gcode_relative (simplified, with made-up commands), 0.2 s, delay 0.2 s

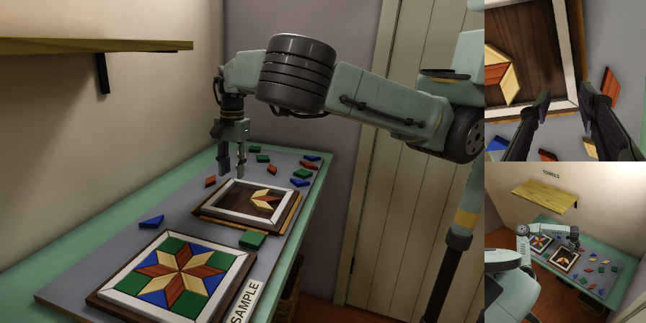R 693 -37 832, -1 0 -100, 99 -15 -1, 40. Base. Camera 371 670 1164, 36 -86 -37, -92 -39 2

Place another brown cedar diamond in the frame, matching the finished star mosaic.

G91 G1 X25.2 Y-4.0 Z-3.7 A0.0 B0.0 C-2.4 S40.3
